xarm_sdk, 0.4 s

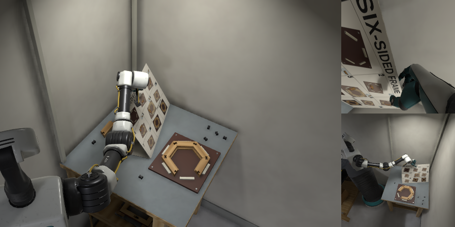R 694 -477 256, 51 -53 -68, 49 83 -27, 28, tips 15 17 124, 15 77 125, 7 44 74, -10 40 65, -22 39 59. Base. Camera -589 -177 1390, 67 -26 -70, -29 -95 7
arm.set_servo_cartesian([694.1, -477.1, 256.0, -158.1, 42.8, 164.6])
arm.set_gripper_position(250)
arm.move_thumb(15.0, 17.1, 124.1)
arm.move_index(14.7, 76.8, 125.1)
arm.move_middle(6.6, 43.9, 73.7)
arm.move_ring(-9.8, 40.1, 65.4)
arm.move_little(-21.7, 39.4, 58.5)
base.move(0.0, 0.0, 0.0)

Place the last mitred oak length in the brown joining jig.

arm.set_servo_cartesian([703.9, -461.8, 297.6, -158.1, 42.8, 164.6])
arm.set_gripper_position(249)
arm.move_thumb(15.1, 17.3, 124.1)
arm.move_index(15.0, 76.8, 124.6)
arm.move_middle(6.6, 44.0, 73.8)
arm.move_ring(-9.9, 39.9, 65.8)
arm.move_little(-21.5, 39.3, 58.9)
base.move(-0.1, -0.1, 0.0)
